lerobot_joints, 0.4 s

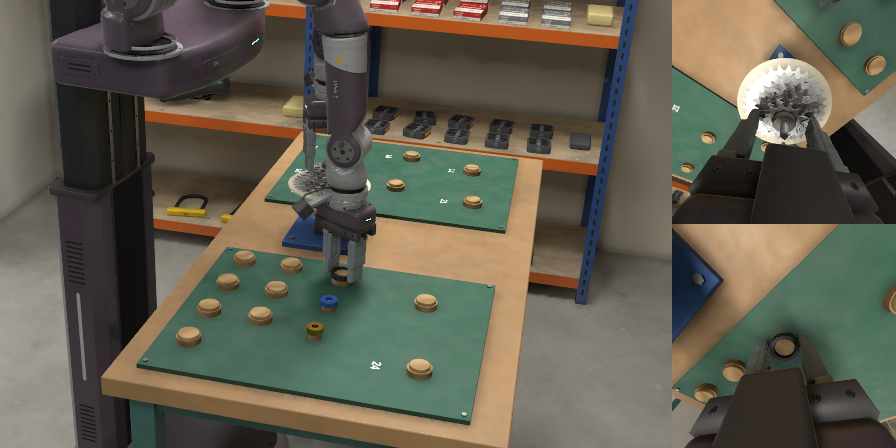R joints 1 66 17 92 -2 5 -64, 430 -194 24, 1 0 -100, 91 -42 1, 43. L joints -37 33 37 97 1 13 -20, 340 -19 141, 0 -1 -100, -83 -56 0, 67. Torso joints 910. Base. Camera 863 -1600 793, -28 86 -42, 95 32 4
{"right_j1.pos": 0.6, "right_j2.pos": 66.2, "right_j3.pos": 16.8, "right_j4.pos": 91.8, "right_j5.pos": -2.2, "right_j6.pos": 4.9, "right_j7.pos": -63.8, "right_grip.pos": 46, "left_j1.pos": -36.6, "left_j2.pos": 33.2, "left_j3.pos": 36.6, "left_j4.pos": 96.6, "left_j5.pos": 0.7, "left_j6.pos": 13.1, "left_j7.pos": -19.9, "left_grip.pos": 71, "t1.pos": 910.0, "forward.pos": 0.0, "left.pos": 0.0, "turn_left.pos": 0.0}

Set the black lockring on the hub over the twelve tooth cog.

{"right_j1.pos": 0.5, "right_j2.pos": 64.6, "right_j3.pos": 16.8, "right_j4.pos": 93.0, "right_j5.pos": -1.9, "right_j6.pos": 5.2, "right_j7.pos": -63.9, "right_grip.pos": 32, "left_j1.pos": -36.5, "left_j2.pos": 31.7, "left_j3.pos": 36.3, "left_j4.pos": 97.6, "left_j5.pos": 0.6, "left_j6.pos": 13.8, "left_j7.pos": -19.9, "left_grip.pos": 71, "t1.pos": 910.1, "forward.pos": 0.0, "left.pos": -0.1, "turn_left.pos": 0.0}
